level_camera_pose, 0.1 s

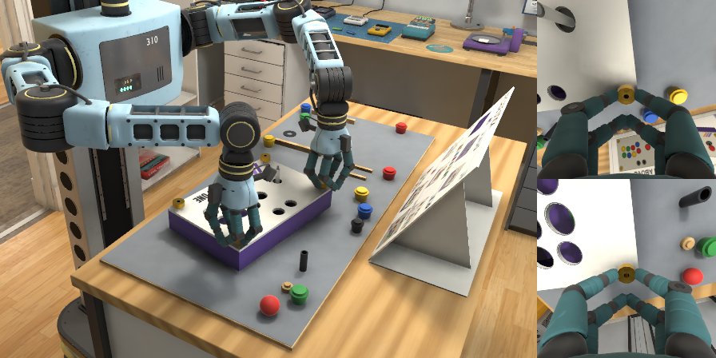R -49 597 776, -6 100 -6, 66 0 -75, 16, tips 19 -16 129, 19 17 130, -19 5 126, -19 -5 125. L 151 596 977, 5 100 -6, 77 0 64, 16, tips 19 16 129, 19 -17 130, -19 -5 126, -19 5 126. Base. Camera 679, 2 52 86, 100 -3 0
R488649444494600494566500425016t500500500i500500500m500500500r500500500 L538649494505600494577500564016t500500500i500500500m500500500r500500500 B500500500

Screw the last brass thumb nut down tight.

R487649446492600499512500401002t500530483i500458469m500470476r500529477 L535649493501600492600500508002t500471483i500543468m500530476r500470476
